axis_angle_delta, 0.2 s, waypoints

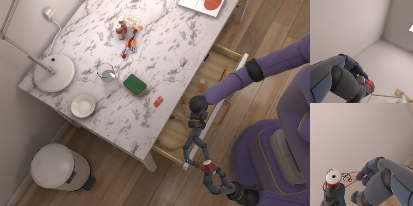R 549 -38 934, -27 95 -13, 95 24 -17, 26, tips 17 19 106, 26 61 106, 7 61 106. L 533 7 977, 24 -89 38, -84 -39 -38, 8, tips 20 -27 105, 26 -51 107, 7 -51 107. Camera 675 90 1976, -2 -34 -94, -97 25 -7

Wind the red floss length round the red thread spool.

right position: 0.1 -0.2 -0.1; gripper: 2.7; thumb: 0.0 0.0 0.0; index: 0.0 0.0 0.0; middle: 0.0 0.1 0.0
left position: 0.0 0.0 0.0; rotation: 0.95 0.14 0.28 0.1; gripper: 0.0; thumb: -0.1 -1.3 -0.4; index: 0.0 1.0 -0.4; middle: 0.0 0.6 -0.2
